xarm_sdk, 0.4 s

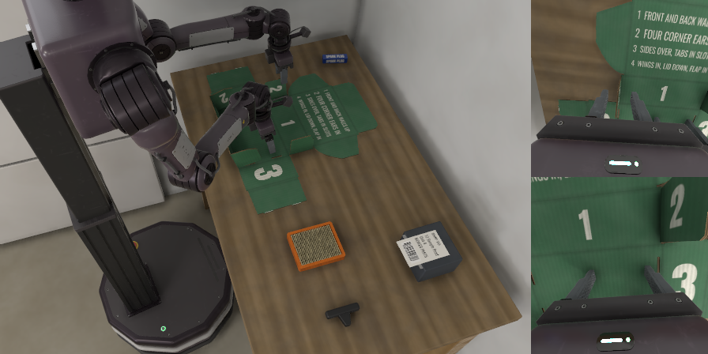R 449 22 16, 17 -2 -99, -14 -99 0, 89. L 578 179 96, 7 0 -100, -13 -99 0, 40. Base. Camera 8 -861 1235, 25 51 -82, 90 -44 0
right.set_servo_cartesian([448.9, 21.7, 16.2, -180.0, -9.9, -8.1])
right.set_gripper_position(689)
left.set_servo_cartesian([577.5, 179.0, 96.3, -179.7, -3.9, -7.6])
left.set_gripper_position(309)
base.move(0.0, 0.0, 0.0)

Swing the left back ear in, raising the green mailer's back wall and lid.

right.set_servo_cartesian([448.1, 20.3, 1.6, -180.1, -9.8, -8.0])
right.set_gripper_position(698)
left.set_servo_cartesian([584.3, 176.7, 56.4, -179.5, -2.2, -7.6])
left.set_gripper_position(232)
base.move(0.0, -0.1, 0.0)
